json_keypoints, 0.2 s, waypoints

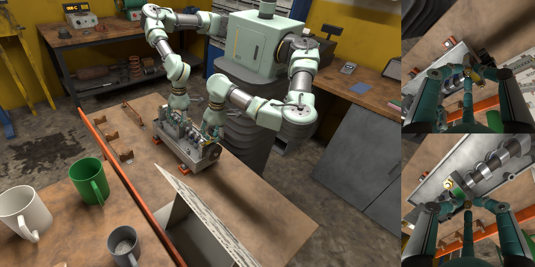R 446 -32 179, 0 0 -100, 93 37 0, 23, tips 0 -19 147, 17 9 146, -17 10 146. L 392 132 179, 0 0 -100, 10 99 0, 23, tips 0 20 146, 17 -10 147, -17 -10 146. Base. Camera 885 609 780, -50 -57 -65, -77 63 5
{"right": {"points": [446.1, -32.1, 299.5, 425.8, -39.6, 179.5, 465.6, -23.9, 179.4], "thumb": [0.0, -19.5, 146.6], "index": [16.7, 9.5, 146.2], "middle": [-16.8, 9.9, 146.1]}, "left": {"points": [392.8, 132.6, 299.4, 394.4, 153.8, 179.3, 390.0, 110.9, 179.4], "thumb": [0.0, 19.8, 146.4], "index": [16.6, -9.7, 146.6], "middle": [-17.1, -9.9, 146.3]}, "base": [0.0, 0.0, 0.000]}

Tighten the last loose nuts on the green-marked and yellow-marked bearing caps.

{"right": {"points": [445.5, -32.3, 299.3, 429.1, -38.7, 179.3, 461.0, -25.5, 179.2], "thumb": [0.0, -15.1, 146.6], "index": [13.7, 8.0, 147.1], "middle": [-13.2, 7.9, 146.7]}, "left": {"points": [392.1, 132.5, 299.1, 392.9, 150.1, 179.2, 390.0, 116.2, 179.0], "thumb": [0.0, 15.4, 146.4], "index": [13.1, -7.7, 146.5], "middle": [-13.6, -8.0, 146.3]}, "base": [0.1, 0.0, 0.000]}
